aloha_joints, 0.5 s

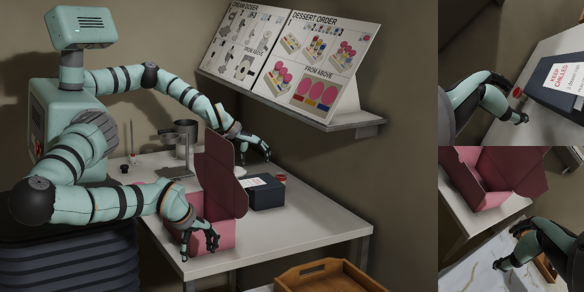R joints -61 60 40 142 83 -50 13, 223 -410 88, -1 0 -100, 97 23 -1, 64, tips 12 1 105, 18 77 105, 3 77 105. L joints 95 38 -98 81 58 -36 76, 631 17 111, 19 -11 -98, -86 46 -22, 60, tips 12 -3 105, 18 -75 106, 3 -76 105. Torso joints 251. Base. Camera -258 -1478 765, 42 84 -33, 89 -45 1
[1.651, 0.667, -1.703, 1.414, 1.010, -0.635, 1.334, 0.75, 0.012, -0.003, 0.105, 0.018, -0.075, 0.106, 0.003, -0.076, 0.105, -1.065, 1.050, 0.707, 2.473, 1.447, -0.865, 0.234, 0.79, 0.012, 0.001, 0.105, 0.018, 0.077, 0.105, 0.003, 0.077, 0.105, 0.251, 0.000, 0.000, 0.000]

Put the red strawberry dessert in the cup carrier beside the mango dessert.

[1.600, 0.346, -1.714, 0.720, 1.635, -0.367, 0.472, 0.75, 0.012, -0.003, 0.105, 0.018, -0.075, 0.106, 0.003, -0.076, 0.105, -1.067, 1.049, 0.708, 2.475, 1.447, -0.865, 0.233, 0.79, 0.013, 0.001, 0.104, 0.018, 0.077, 0.105, 0.003, 0.077, 0.105, 0.251, 0.000, 0.000, 0.000]
